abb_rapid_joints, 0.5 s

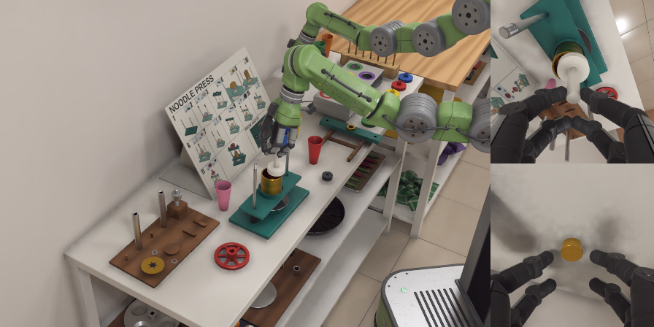R joints 57 43 11 37 42 -92 -112, 483 -699 30, 34 -6 -94, 17 99 0, 40, tips 18 -28 146, 18 28 146, -18 28 147, -18 -27 147. L joints -24 40 33 43 121 130 81, 673 -15 216, 29 10 -95, -32 95 0, 11, tips 18 15 147, 18 -13 147, -18 -7 145, -18 7 145. Torso joints 706. Base. Camera 939 1295 1216, -12 -78 -62, -99 14 1
T_ROB_R: MoveAbsJ [57.0,43.3,10.7,36.7,42.4,-92.1,-111.7], vmax, fine, tool0;
T_ROB_R: g_MoveTo 39.5;
T_ROB_R: Set_thumb [18.4,-28.0,146.4];
T_ROB_R: Set_index [18.4,27.5,146.4];
T_ROB_R: Set_middle [-18.4,27.7,146.8];
T_ROB_R: Set_ring [-18.4,-27.4,147.0];
T_ROB_L: MoveAbsJ [-24.5,40.3,33.5,43.1,120.6,130.1,81.5], vmax, fine, tool0;
T_ROB_L: g_MoveTo 11.3;
T_ROB_L: Set_thumb [18.3,14.6,147.1];
T_ROB_L: Set_index [18.4,-12.8,147.0];
T_ROB_L: Set_middle [-18.4,-6.5,144.7];
T_ROB_L: Set_ring [-18.4,6.5,144.9];
Set_torso [706.3];
Set_base [0.0,0.0,0.0];

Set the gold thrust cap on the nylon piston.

T_ROB_R: MoveAbsJ [57.0,44.2,9.1,35.6,41.5,-89.7,-113.2], vmax, fine, tool0;
T_ROB_R: g_MoveTo 39.4;
T_ROB_R: Set_thumb [18.4,-27.6,146.9];
T_ROB_R: Set_index [18.4,28.0,146.8];
T_ROB_R: Set_middle [-18.4,27.9,147.0];
T_ROB_R: Set_ring [-18.4,-27.7,147.1];
T_ROB_L: MoveAbsJ [-24.5,43.0,28.2,42.5,124.2,124.7,85.6], vmax, fine, tool0;
T_ROB_L: g_MoveTo 0.0;
T_ROB_L: Set_thumb [18.3,7.1,144.0];
T_ROB_L: Set_index [18.4,-3.2,143.6];
T_ROB_L: Set_middle [-18.4,-3.1,143.4];
T_ROB_L: Set_ring [-18.4,3.1,143.6];
Set_base [0.1,0.0,0.0];
